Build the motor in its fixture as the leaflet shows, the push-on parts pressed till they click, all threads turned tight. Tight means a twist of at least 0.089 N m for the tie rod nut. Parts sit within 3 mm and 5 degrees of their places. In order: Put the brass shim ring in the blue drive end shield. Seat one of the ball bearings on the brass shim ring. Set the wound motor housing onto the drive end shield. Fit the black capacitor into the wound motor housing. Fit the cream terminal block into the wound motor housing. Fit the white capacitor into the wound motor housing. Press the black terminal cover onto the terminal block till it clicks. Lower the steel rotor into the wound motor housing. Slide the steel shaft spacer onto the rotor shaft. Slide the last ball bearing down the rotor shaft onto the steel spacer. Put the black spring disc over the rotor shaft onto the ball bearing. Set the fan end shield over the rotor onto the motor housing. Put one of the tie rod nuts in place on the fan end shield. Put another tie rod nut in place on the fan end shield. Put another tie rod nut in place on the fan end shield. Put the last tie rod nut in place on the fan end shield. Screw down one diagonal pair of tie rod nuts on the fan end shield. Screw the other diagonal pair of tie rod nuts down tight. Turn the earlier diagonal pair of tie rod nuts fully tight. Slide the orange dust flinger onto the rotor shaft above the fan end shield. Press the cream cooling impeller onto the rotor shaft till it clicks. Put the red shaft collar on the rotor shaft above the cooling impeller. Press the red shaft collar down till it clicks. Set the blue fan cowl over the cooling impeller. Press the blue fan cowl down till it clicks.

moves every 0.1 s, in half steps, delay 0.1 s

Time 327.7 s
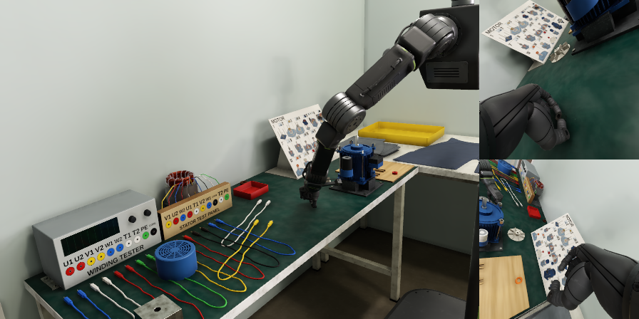C517 R641577704500600500400500504011t514523590i515556592m505536562r491534556l482532550e733532676 L556657592497600505510506401003t514473590i515452592m505462552r491465547l482465542e569557522

hold
hold
hold
R500500496
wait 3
R501498498
hold
hold
Lt500496499i501504498
Lt500499500i500501500
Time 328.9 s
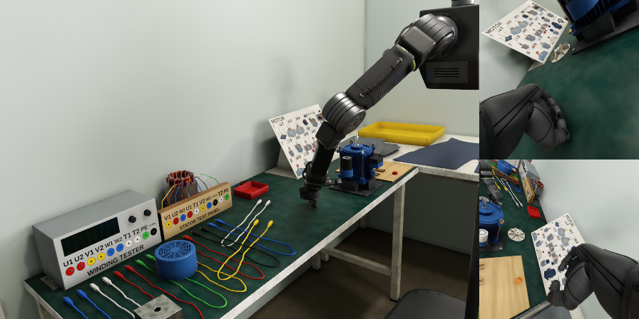C517 R641577703500600500400500504011t514523590i515556592m505536562r491534556l482532550e732533676 L556658592497600505510506401003t514473590i515452592m505462552r491465547l482465542e569557522

Lt500501500i500499500
Lt500502500i500498500
Lt500503500i500497500
Lt500503500i500497500
Lt500506500i499492500m500501504r500501503l500501503
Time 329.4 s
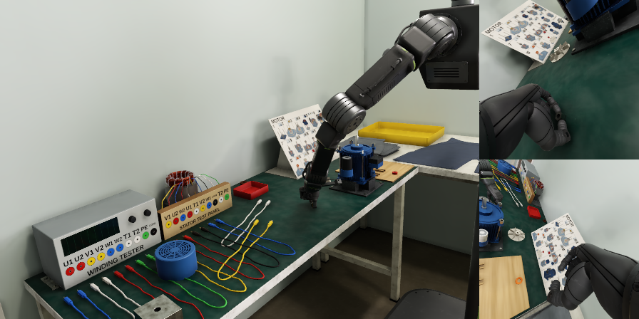C517 R641577703500600500400500504011t514523590i515556592m505536562r491534556l482532550e732533676 L556658592497600505510506401008t514476591i515449592m505462552r491465547l482465542e569557522

L503498499t500503500m500500505
Lt500501500m500500506r500502504l501502505
Lm500500505r500500505l500501502
L504500500502500492500m500500504r500500504
L504500500502500479500m500501503l500500501
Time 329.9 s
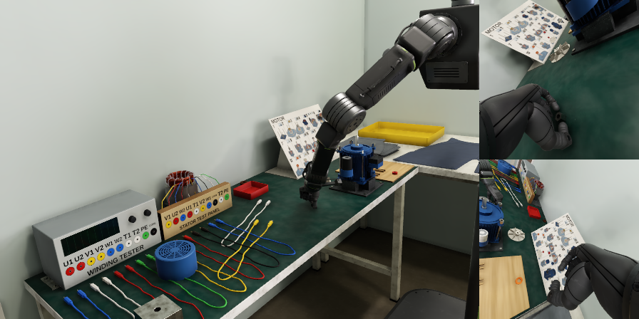C517 R641577703500600500400500504011t514523590i515556592m505536562r491534556l482532550e733533676 L556658592498600505510506401014t514479591i514442592m505463559r491466553l482467547e569557522

L501498498502498468500r500500502
L494498495501498461500m500500501
L492496494502498459500m500500501l500500501
L495496496501500456500l500500501e506502565
L498498495501500456500l500500501
